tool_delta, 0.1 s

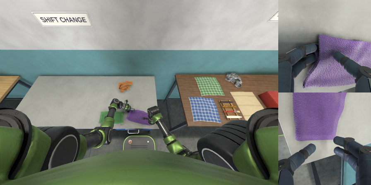R 109 922 238, 0 94 34, 0 -34 94, 34, tips 0 -26 145, 12 25 147, -12 25 147. L -95 997 334, 29 96 -2, 95 -29 -6, 32, tips 0 25 146, 12 -23 146, -12 -24 147. Base. Head 0 60. Camera 1822, 0 87 50, 100 0 0

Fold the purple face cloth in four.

R500500500500500500501t500500500i500500500m500500500 L500493499500500500501t500500500i500498501m500500500 B500500500
